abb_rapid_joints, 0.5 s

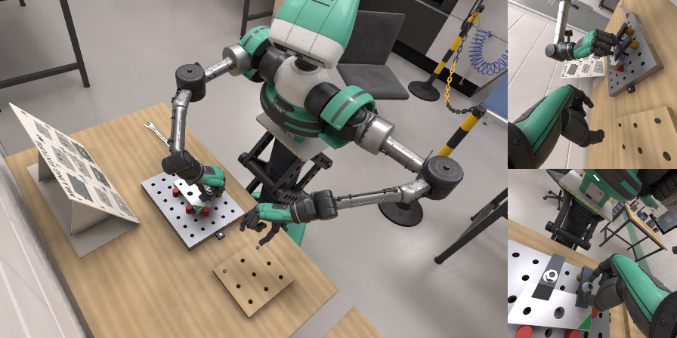R joints 90 4 -90 59 122 -101 -109, 429 50 92, -4 0 -100, -97 24 4, 15, tips 15 25 125, 16 68 126, 7 44 74, -10 41 66, -22 39 59. L joints 76 100 -80 129 104 -24 -58, 452 278 150, 57 2 -82, -35 91 -22, 32, tips 15 -14 124, 15 -79 125, 6 -44 74, -10 -40 66, -21 -39 60. Torso joints 273. Base. Camera 850 564 970, -51 -43 -75, -75 64 14
T_ROB_R: MoveAbsJ [89.8,4.1,-90.1,59.0,122.1,-100.8,-108.5], vmax, fine, tool0;
T_ROB_R: g_MoveTo 15.5;
T_ROB_R: Set_thumb [15.1,25.4,124.7];
T_ROB_R: Set_index [15.6,68.0,125.6];
T_ROB_R: Set_middle [6.5,43.7,74.4];
T_ROB_R: Set_ring [-9.7,40.5,65.6];
T_ROB_R: Set_little [-21.7,39.0,59.2];
T_ROB_L: MoveAbsJ [76.4,99.5,-79.6,129.4,104.0,-24.2,-57.8], vmax, fine, tool0;
T_ROB_L: g_MoveTo 32.5;
T_ROB_L: Set_thumb [14.6,-13.9,124.3];
T_ROB_L: Set_index [15.0,-78.9,125.0];
T_ROB_L: Set_middle [6.4,-43.8,74.3];
T_ROB_L: Set_ring [-9.8,-39.9,66.1];
T_ROB_L: Set_little [-21.0,-38.7,60.0];
Set_torso [273.2];
Set_base [0.0,0.0,0.0];

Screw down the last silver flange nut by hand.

T_ROB_R: MoveAbsJ [91.5,-6.8,-93.8,48.7,115.3,-114.8,-135.6], vmax, fine, tool0;
T_ROB_R: Set_thumb [15.4,25.3,124.7];
T_ROB_R: Set_index [15.5,67.9,125.5];
T_ROB_R: Set_middle [5.7,43.8,74.4];
T_ROB_R: Set_ring [-9.7,40.6,65.7];
T_ROB_R: Set_little [-21.4,39.0,58.7];
T_ROB_L: MoveAbsJ [76.3,99.4,-79.7,129.4,103.9,-24.2,-57.8], vmax, fine, tool0;
T_ROB_L: g_MoveTo 32.1;
T_ROB_L: Set_thumb [14.7,-14.7,124.3];
T_ROB_L: Set_index [15.1,-79.4,124.9];
T_ROB_L: Set_middle [6.4,-43.8,74.4];
T_ROB_L: Set_ring [-9.9,-40.0,65.9];
T_ROB_L: Set_little [-20.7,-38.6,59.9];
Set_base [0.1,0.0,0.0];
